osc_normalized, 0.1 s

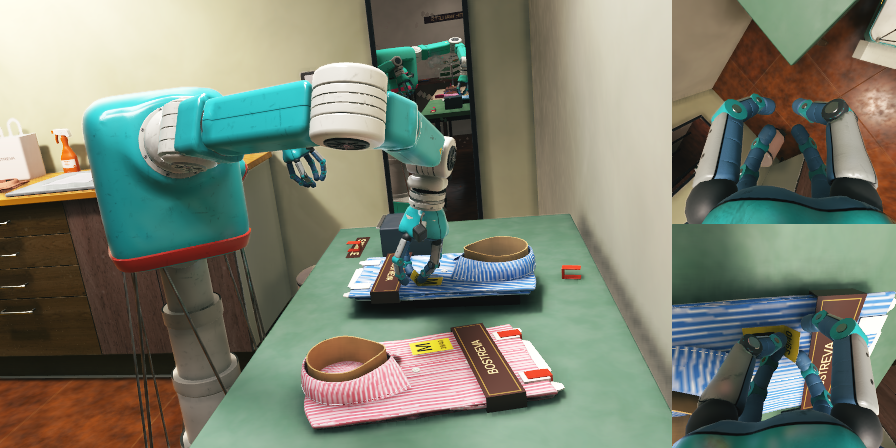R 374 -344 910, -16 10 -98, -20 97 13, 15, tips 0 -5 123, 31 0 123, 0 23 122, -7 0 123. L 383 260 990, 36 -2 -93, -51 -84 -18, 28, tips 0 21 123, 21 0 123, 0 -21 123, -21 0 123. Base. Camera -57 -1265 1302, 29 92 -27, 93 -33 -13

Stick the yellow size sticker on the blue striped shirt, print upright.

[0.000, 0.000, 0.000, 0.000, 0.000, 0.000, 0.64, 0.000, 0.000, 0.000, 0.000, 0.000, 0.000, 0.000, 0.016, -0.004, 0.000, 0.000, 0.000, 0.000, 0.000, 0.000, 0.000, 0.000, 0.000, 0.55, 0.000, 0.000, 0.000, 0.000, 0.000, 0.000, 0.000, 0.000, 0.000, 0.000, 0.000, 0.000, 0.000, 0.000, 0.000]
